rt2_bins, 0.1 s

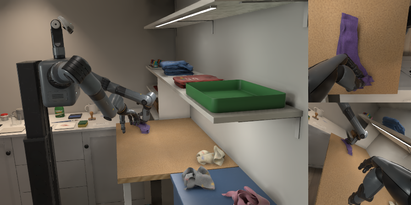R 401 -116 990, 9 14 -99, 58 80 17, 80, tips 17 -2 124, 28 95 124, 6 95 125, -17 95 121. L 494 399 875, -56 69 -46, -29 36 89, 0, tips 14 -33 124, 23 -47 124, 6 -48 124, -13 -47 121. Base. Camera 336 -1633 1463, 14 97 -22, 99 -15 -4

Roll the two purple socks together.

0 128 128 128 128 128 128 43 128 128 128 128 128 128 128 128 128 128 128 128 129 128 128 132 130 127 254 128 128 128 128 128 128 128 128 128 128 128 128 128 128 128
